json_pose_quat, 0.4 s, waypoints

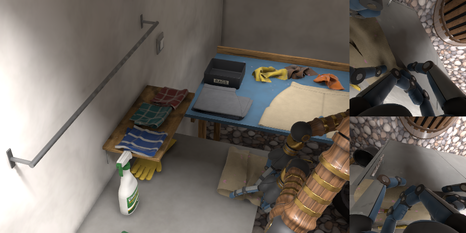R 331 -163 895, 29 12 -95, 51 82 26, 114, tips 0 -20 177, -25 0 112, 0 114 177, 17 0 145. L 351 -23 892, 40 -11 -91, -91 -20 -37, 114, tips 0 12 177, -26 0 110, 0 -122 173, 17 0 141. Base. Camera 279 1205 2206, 27 -76 -59, -95 -32 -1
{"right": {"position": [0.331, -0.163, 0.895], "rotation": [0.124, 0.282, 0.946, 0.102], "gripper": 0.114, "thumb": [0.000, -0.020, 0.177], "index": [-0.025, 0.000, 0.112], "middle": [0.000, 0.114, 0.177], "ring": [0.017, 0.000, 0.145]}, "left": {"position": [0.351, -0.023, 0.892], "rotation": [0.088, -0.749, 0.628, -0.192], "gripper": 0.114, "thumb": [0.000, 0.012, 0.177], "index": [-0.026, 0.000, 0.110], "middle": [0.000, -0.122, 0.173], "ring": [0.017, 0.000, 0.141]}, "base": [0.000, 0.000, 0.000]}

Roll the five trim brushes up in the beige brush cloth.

{"right": {"position": [0.331, -0.163, 0.894], "rotation": [0.123, 0.282, 0.946, 0.100], "gripper": 0.113, "index": [-0.026, 0.000, 0.114], "middle": [0.000, 0.113, 0.178], "ring": [0.025, 0.000, 0.134]}, "left": {"position": [0.357, -0.024, 0.894], "thumb": [0.000, 0.011, 0.177], "index": [-0.026, 0.000, 0.113], "ring": [0.024, 0.000, 0.130]}}
